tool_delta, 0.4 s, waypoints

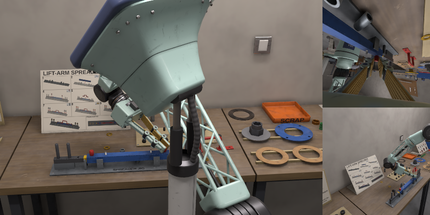R 1 786 1325, 69 50 -52, 60 0 80, 17. Base. Camera 869, 0 42 91, 100 0 0

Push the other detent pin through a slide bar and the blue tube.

R505500503500500500483 B500500500
